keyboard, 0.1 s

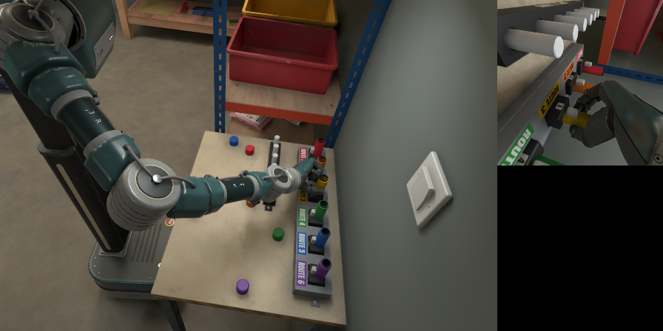R 257 698 547, 83 55 -5, 7 -1 100, 21, tips 15 27 124, 23 64 125, 7 63 125, -10 43 56, -22 42 51. Base. Camera 786, 5 75 66, 100 -7 0

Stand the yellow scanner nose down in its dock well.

> d1 f2 x15
